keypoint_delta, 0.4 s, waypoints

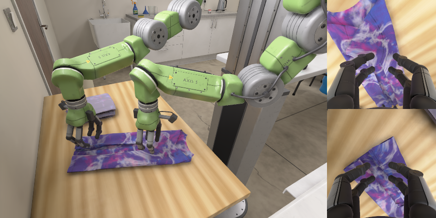R -272 465 480, 0 100 0, 41 0 91, 40, tips 18 -32 147, 18 24 146, -18 24 147, -18 -24 147. L -42 455 454, 0 100 0, -26 0 -97, 41, tips 19 33 147, 18 -24 147, -18 -23 147, -18 25 147. Base. Camera 518, 1 57 82, 100 -1 0

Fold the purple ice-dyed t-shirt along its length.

R495502508505499532491499470t500514498i500488497m500488497r500512497 L470500489502499530495500466t500486498i500512497m500511497r500488496 B500500500
